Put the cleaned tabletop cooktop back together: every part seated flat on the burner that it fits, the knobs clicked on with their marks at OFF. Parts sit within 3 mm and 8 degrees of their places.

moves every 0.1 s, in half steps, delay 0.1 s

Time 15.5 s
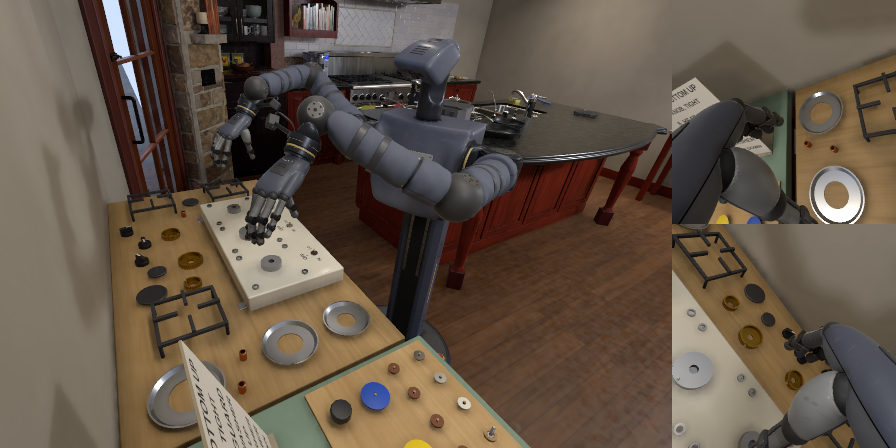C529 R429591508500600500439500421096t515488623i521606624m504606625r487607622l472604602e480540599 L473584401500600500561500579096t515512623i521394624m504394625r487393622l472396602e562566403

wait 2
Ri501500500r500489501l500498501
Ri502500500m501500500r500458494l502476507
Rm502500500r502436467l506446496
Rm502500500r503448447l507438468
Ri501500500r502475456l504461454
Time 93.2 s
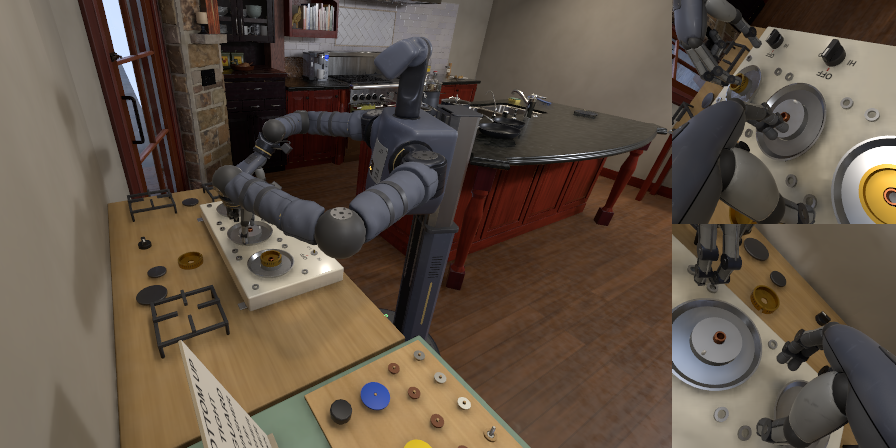C529 R435623514500600500422500437060t515509625i523584626m507584625r490540566l479539559e470585609 L441626464499600500508500400080t515501624i524406625m506406625r490460566l479461560e500580391

B532498440
B526499451
B518499466
R503498497 B509500486
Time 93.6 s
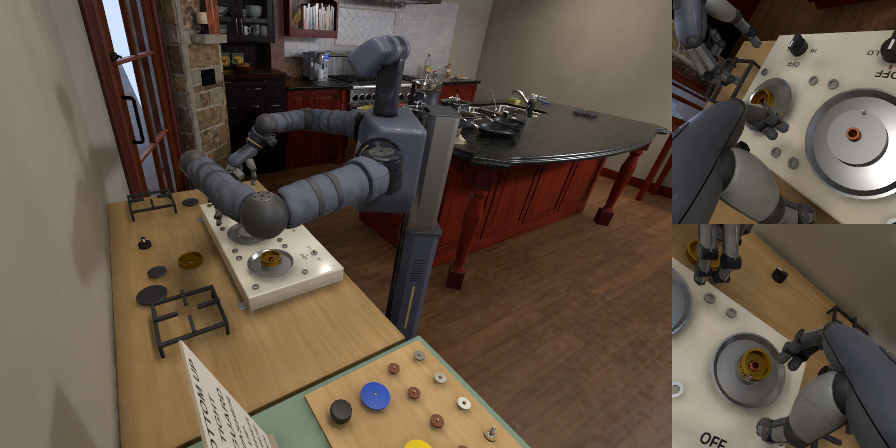C529 R423623537500600500412500452060t515509625i523584626m507584625r490540566l479539559e476585623 L420626487500600500490500400080t515501624i524406625m506406625r490460566l479461560e466580404

R505496495 L505498495 B510500506
B522500527
R498500492 B538501544
B548502555
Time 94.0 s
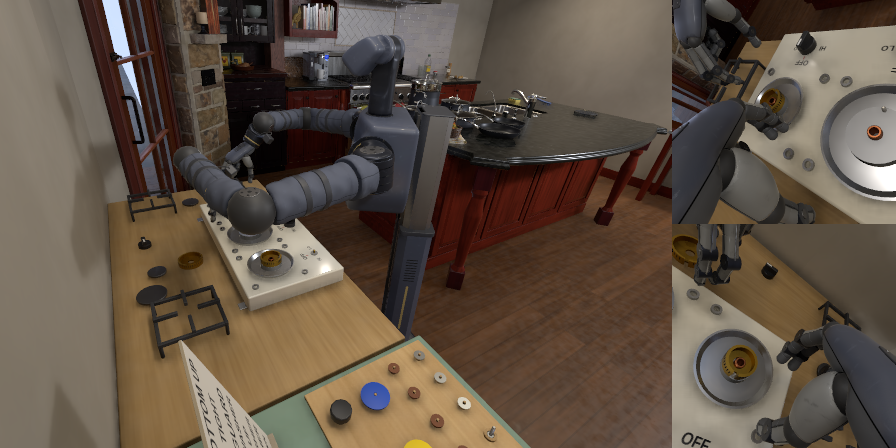C529 R419622537499600500412499452060t515509625i523584626m507584625r490540566l479539559e469585623 L416625487499600500490500400080t515501624i524406625m506406625r490460566l479461560e461580403

L487508498 B549502555
B542502546
L510494499 B527501530
hold
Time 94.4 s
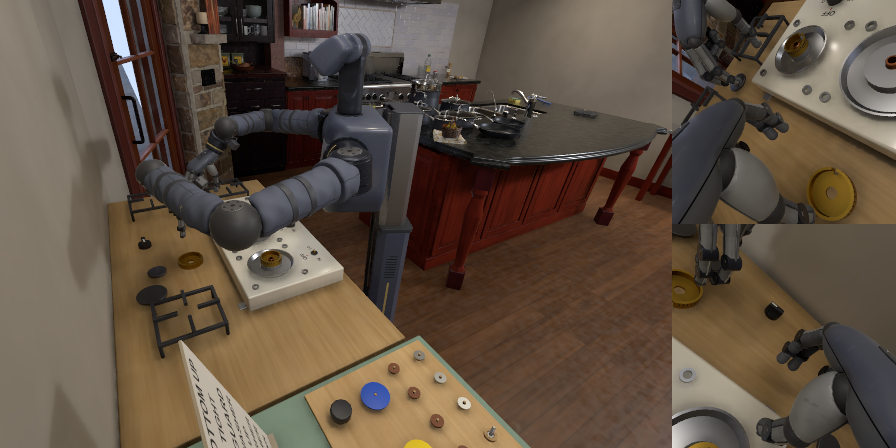C529 R393624514501600500422501438060t515509625i523584626m507584625r490540566l479539559e428585607 L398627464500600500507500400080t515501624i524406625m506406625r490460566l479461560e459580390

R513494509 L512494507
hold
L503496503
R493504496
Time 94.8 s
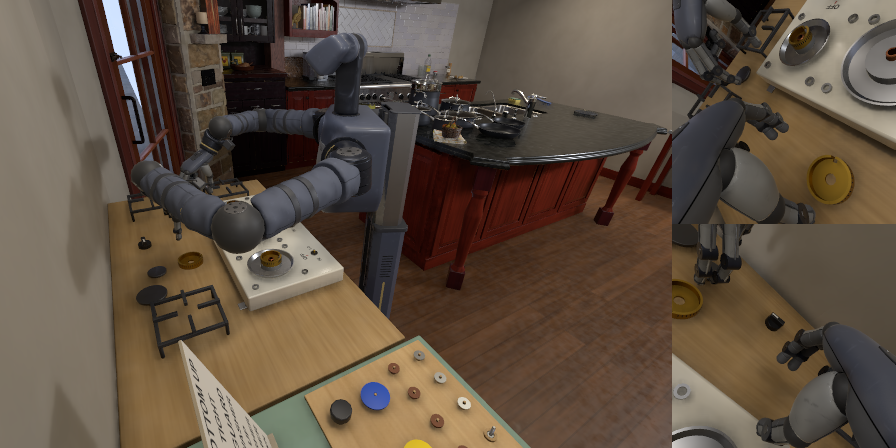C529 R394622514500600500422500437060t515509625i523584626m507584625r490540566l479539559e429585608 L400625464499600500508500400080t515501624i524406625m506406625r490460566l479461560e459580390

hold
hold
hold
hold
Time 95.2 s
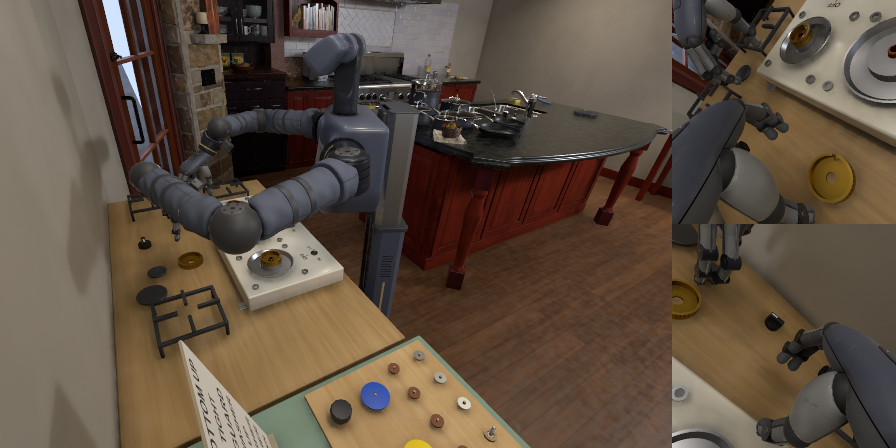C529 R393623514500600500422500437060t515509625i523584626m507584625r490540566l479539559e429585608 L399626464500600500508500400080t515501624i524406625m506406625r490460566l479461560e459580390

hold
L498512499
L500524500
L502546499
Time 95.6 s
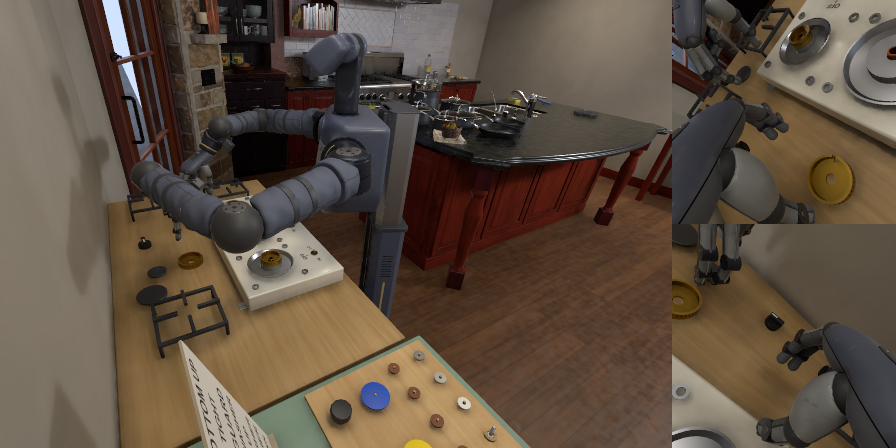C529 R393623514500600500422500437060t515509625i523584626m507584625r490540566l479539559e429585608 L399627464500600500508500400080t515501624i524406625m506406625r490460566l479461560e459581390

L502564499
L500576500
L500572500
L500554500e499518504
